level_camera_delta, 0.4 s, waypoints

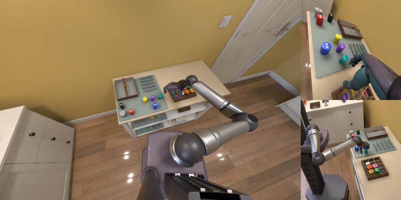R 162 705 487, 0 100 -1, -87 1 49, 56, tips 15 12 125, 24 82 125, 7 82 126, -10 40 66, -22 39 59. Base. Camera 812, 0 86 52, 100 0 0

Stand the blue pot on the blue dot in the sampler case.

R380510422501502500501t500500500i500500500m500500500r500500500l500500500 B500500500
